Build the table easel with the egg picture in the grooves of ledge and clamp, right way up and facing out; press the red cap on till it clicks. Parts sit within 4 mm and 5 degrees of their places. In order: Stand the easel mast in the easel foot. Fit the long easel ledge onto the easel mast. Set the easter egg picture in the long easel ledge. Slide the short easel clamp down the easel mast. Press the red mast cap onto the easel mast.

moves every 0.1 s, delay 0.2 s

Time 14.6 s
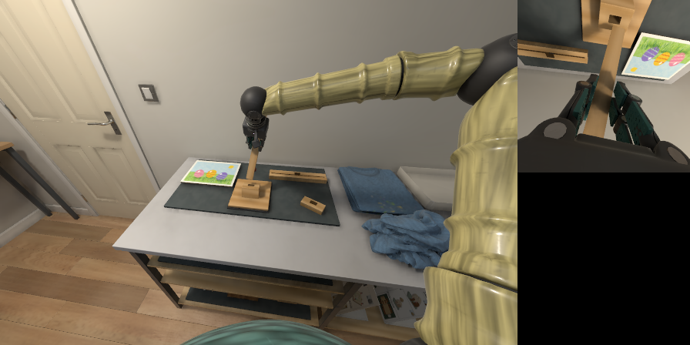C537 R494586407504581558402493516029e604511341

R496503496500498496500
hold
hold
hold
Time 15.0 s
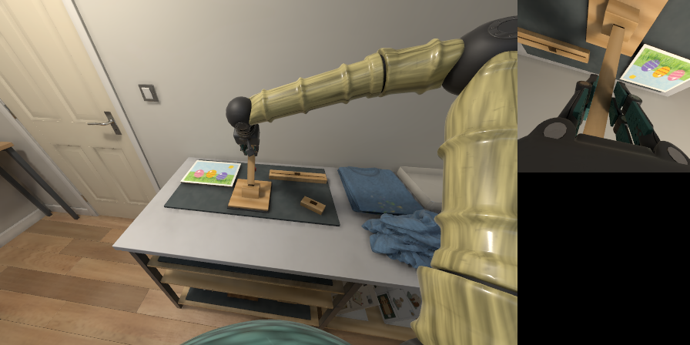C537 R491588405507580559401500512029e599509342

R500502501501500500500
R500504502
R499505502501501499500
R500506501
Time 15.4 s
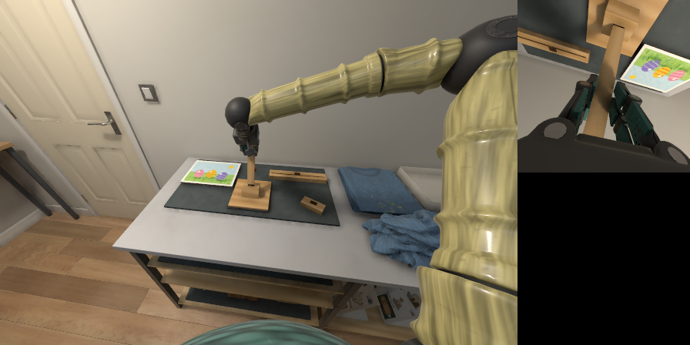C537 R491589406507580560401500512029e599509342

R500506499
R500506498
R499508498
R499512498
